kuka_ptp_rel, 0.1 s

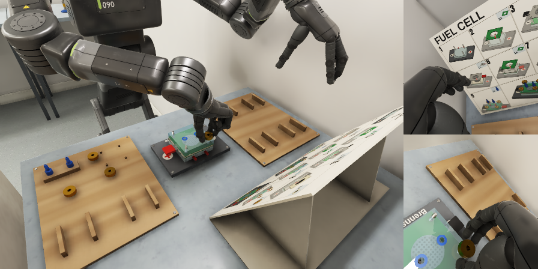R joints 74 8 -81 51 108 -71 -72, 518 34 60, 0 0 -100, -29 96 0, 28, tips 16 25 124, 24 68 125, 6 68 126, -10 40 66, -21 39 59. L joints 66 23 -36 82 24 -100 43, 618 224 235, 0 0 -100, -94 -33 0, 96, tips 15 12 123, 21 -106 124, 4 -106 125, -13 -107 122, -28 -105 102. Torso joints 356. Base. Camera 889 -249 446, -63 45 -64, 56 83 3

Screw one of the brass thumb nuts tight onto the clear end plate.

R: PTP_REL {A1 -0.02, A2 -0.11, A3 0.19, A4 -0.32, A5 0.17, A6 -0.45, A7 -0.73}
R: GRIP(27.6)
L: PTP_REL {A1 0.01, A2 -0.03, A3 -0.02, A4 0.04, A5 -0.02, A6 -0.05, A7 0.03}
